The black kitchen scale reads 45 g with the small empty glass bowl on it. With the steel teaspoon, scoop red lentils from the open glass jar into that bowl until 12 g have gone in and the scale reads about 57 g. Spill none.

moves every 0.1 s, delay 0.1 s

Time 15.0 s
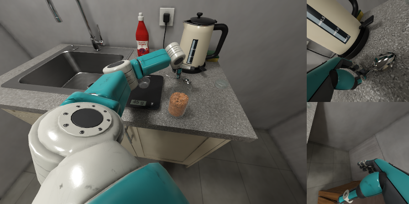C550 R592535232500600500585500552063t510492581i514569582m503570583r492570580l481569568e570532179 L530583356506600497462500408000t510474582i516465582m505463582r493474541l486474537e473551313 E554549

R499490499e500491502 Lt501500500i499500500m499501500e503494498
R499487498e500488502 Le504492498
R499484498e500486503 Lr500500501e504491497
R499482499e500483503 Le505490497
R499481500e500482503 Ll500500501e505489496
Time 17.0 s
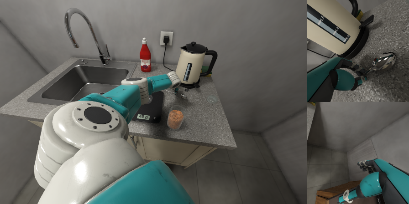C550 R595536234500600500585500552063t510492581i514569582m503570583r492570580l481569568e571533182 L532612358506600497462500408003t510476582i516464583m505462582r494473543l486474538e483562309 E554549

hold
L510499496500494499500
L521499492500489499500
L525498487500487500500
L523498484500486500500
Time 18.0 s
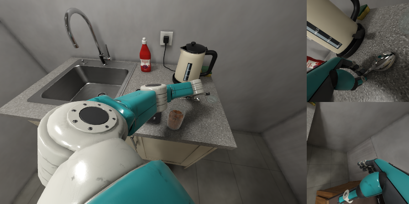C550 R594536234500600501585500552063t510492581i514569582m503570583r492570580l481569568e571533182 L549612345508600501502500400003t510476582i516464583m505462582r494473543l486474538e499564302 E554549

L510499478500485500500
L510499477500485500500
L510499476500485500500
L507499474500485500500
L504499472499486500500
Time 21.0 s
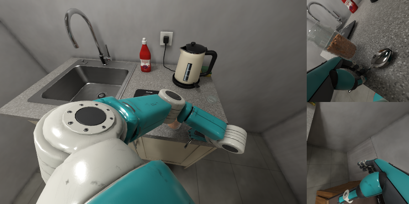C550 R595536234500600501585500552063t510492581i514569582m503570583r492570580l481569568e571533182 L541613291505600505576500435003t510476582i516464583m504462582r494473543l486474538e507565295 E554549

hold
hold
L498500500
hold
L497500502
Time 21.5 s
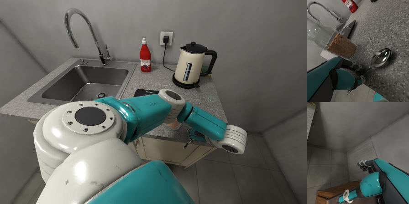C550 R595536234500600501585500552063t510492581i514569582m503570583r492570580l481569568e571533182 L541613291505600505576500435004t510476582i515463583m504462582r494473543l486474538e507565296 E554549

hold
Li500502500
hold
hold
hold
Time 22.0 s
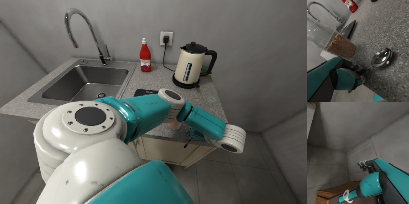C550 R595536234500600501585500552063t510492581i514569582m503570583r492570580l481569568e571533182 L541613292505600505576500435003t510476582i515464583m504462582r494473543l486474538e507565296 E554549

Li500500499
Lt500501500i500499500
Lt500502500i500497500m500497500
Lt500505500i500495500m500495500
Lt500506500i500493500m500495500
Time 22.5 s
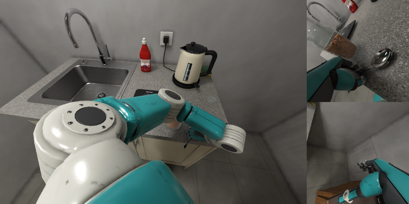C550 R595536234500600501585500552063t510492581i514569582m503570583r492570580l481569568e571533182 L541613292505600505576500435006t510477582i515462583m504461582r494473543l486474538e507565296 E554549

Lm500496500r500500501l500500501
hold
hold
hold
Ll500501500
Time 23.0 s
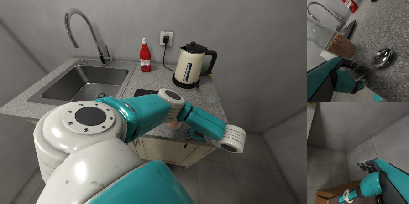C550 R595536234500600501585500552063t510492581i514569582m503570583r492570580l481569568e571533182 L541613292505600505576500435017t510483582i515456583m504456582r494473543l486474539e507565296 E554549

L498496500
L498492500e503493503
L498490501500501500500e503490504
L499489500500504500500e503490504
L498488498500509500500e502489505
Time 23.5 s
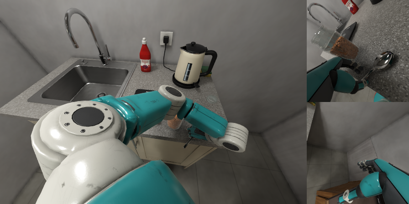C550 R595536234500600501585500552063t510492581i514569582m503570583r492570580l481569568e571533182 L541610292505600505575500434017t510483582i515456583m504456582r494473543l486475539e507563297 E554549

L497487497500513500500e500489506
L496486495500515500500e500488506
L497487494500514500500e501488505
L498492496500509500500
L498497499
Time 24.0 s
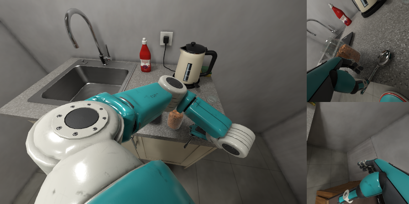C550 R595536234500600501585500552063t510492581i514569582m503570583r492570580l481569568e571533182 L540603289506600504558500418017t510483582i515456583m504456582r494473543l486475539e507557300 E554549

hold
hold
hold
Lt500502500i500496501m500498501r500501501
Lt500510501i500488502m500492502r500501509l501501504
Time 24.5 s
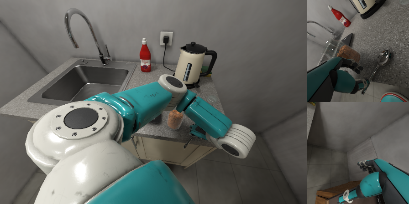C550 R595536234500600501585500552063t510492581i514569582m503570583r492570580l481569568e571533182 L540603289506600504557500418017t510483582i515456583m504456582r494473543l486475539e507556301 E554549

Lt500519501i499482501m500483502r499494525l501499518
Lt500522499i498481499m499479500r497470535l498483531
Li499486497m499482498r498458527l495464527
Lt500508498r499463512l493460512
Li500496499r500483501l497473498
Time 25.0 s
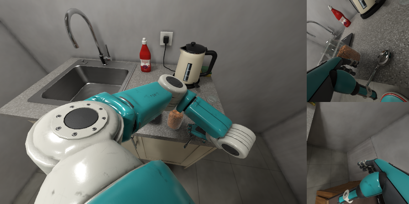C550 R595536234500600501585500552063t510492581i514569582m503570583r492570580l481569568e571533182 L540603289506600504557500418062t510506582i514434583m503433583r491443581l483452573e507556301 E554549

Lr500493499l500488495
Ll501494497
L498499499500502501500
L498500498498505503500
L498501496496508507500
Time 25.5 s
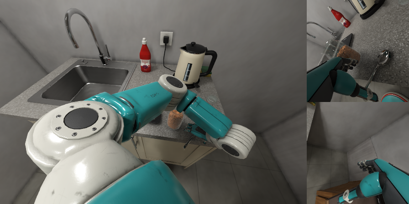C550 R595536234500600501585500552063t510492581i514569582m503570583r492570580l481569568e571533182 L540603289505600504555500417063t510508581i514431582m503430582r491430581l482432568e507556301 E554549

L498502494495513511500
L497503492493518515500
L497504490491522519500
L496503488489525522500
L495502487487529525500
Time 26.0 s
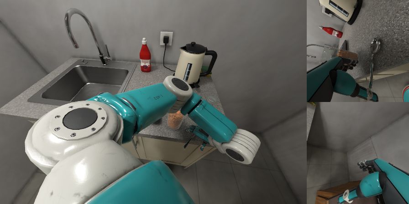C550 R595536234500600501585500552063t510492581i514569582m503570583r492570580l481569568e571533182 L539605285477597494527500404063t510508581i514431582m503430582r491430581l481431567e510556298 E554549

L494502487485531527500
L493501488483533529500
L493498488481534531500
L494497489480535532500
L494496490480535532500
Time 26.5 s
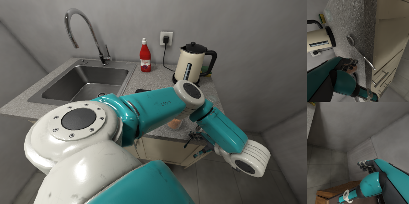C550 R594536234500600501585500552063t510492581i514569582m503570583r492570580l481569568e571533182 L535604278427568498474471408063t510508581i514431582m503430582r491430581l481431567e516555293 E554549

L495494491479534532500
L496493493479533531500
L497492494479531530500
L498492495479529529500
L500492495480527527500
